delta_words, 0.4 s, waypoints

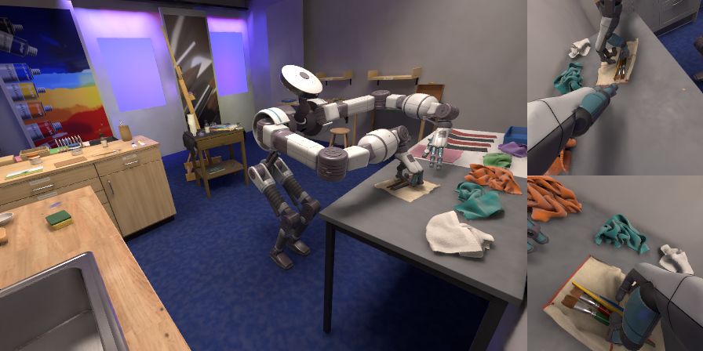R 675 596 1098, -5 98 17, 40 18 -90, 13, tips 24 34 133, 26 82 136, 9 54 93. L 916 543 1277, 12 97 21, 47 -24 85, 35, tips 73 -128 92, 38 -177 119, 6 -189 126. Base. Camera 1407, -3 41 91, 100 8 0

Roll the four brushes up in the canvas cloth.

R up 10 open 1t500499500i500500500m500500500 L close 1t500500500i500500501m500500500
